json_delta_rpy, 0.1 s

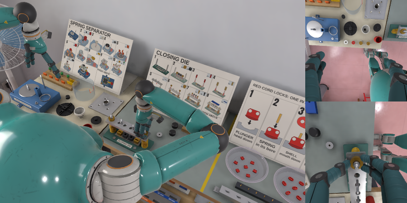R 385 -101 913, -2 -2 -100, -100 0 2, 19, tips 0 -20 145, 12 17 146, -12 17 146. L 309 321 1128, 0 0 -100, 0 -100 0, 126, tips 0 75 145, 12 -74 147, -12 -74 147. Base. Camera -233 -458 1794, 63 33 -70, 49 -87 3

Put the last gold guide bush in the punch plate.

{"right": {"grip": 0.04, "thumb": {"thumb_x": 0.0, "thumb_y": -2.0, "thumb_z": 0.1}, "middle": {"middle_x": 0.0, "middle_y": 1.2, "middle_z": 1.1}}}
